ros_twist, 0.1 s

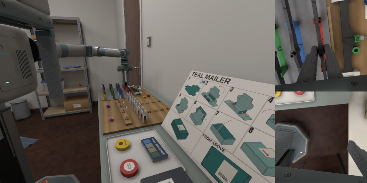R 457 -392 277, 0 0 -100, 0 -100 0, 128. L 566 535 87, -1 5 -100, 97 24 1, 17. Base. Camera 612 -589 352, 5 96 -29, 100 -6 -3

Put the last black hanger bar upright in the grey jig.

right_twist: {linear: {x: 0.000, y: 0.000, z: 0.000}, angular: {x: 0.00, y: 0.00, z: 0.00}}
right_gripper: {position: 0.128}
left_twist: {linear: {x: 0.004, y: 0.004, z: -0.022}, angular: {x: -0.11, y: 0.00, z: -0.01}}
left_gripper: {position: 0.000}
cmd_vel: {linear: {x: 0.000, y: 0.000}, angular: {z: 0.00}}
